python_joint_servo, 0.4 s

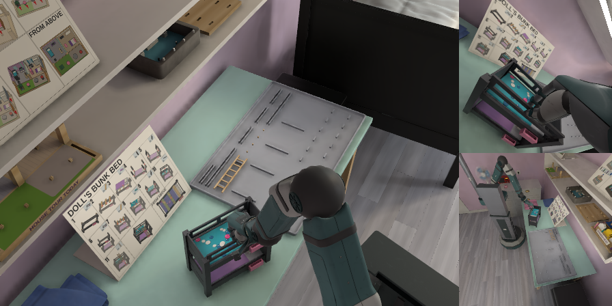R joints 108 31 131 -22 -3, -74 -460 226, -5 -4 -100, -26 -96 6, 0, tips 15 40 125, 23 54 126, 6 55 125. Torso joints 757. Base. Camera 511 95 1508, -47 -47 -75, -70 72 -1
arm.servo_j([1.881, 0.540, 2.281, -0.383, -0.058])
arm.gripper.move(0.000)
arm.move_thumb(0.015, 0.040, 0.125)
arm.move_index(0.023, 0.054, 0.126)
arm.move_middle(0.006, 0.055, 0.125)
torso.move(0.757)
base.move(0.000, 0.000, 0.000)

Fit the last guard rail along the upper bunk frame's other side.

arm.servo_j([1.881, 0.604, 2.269, -0.436, -0.058])
arm.move_thumb(0.019, 0.061, 0.117)
arm.move_index(0.021, 0.042, 0.121)
arm.move_middle(0.006, 0.045, 0.120)
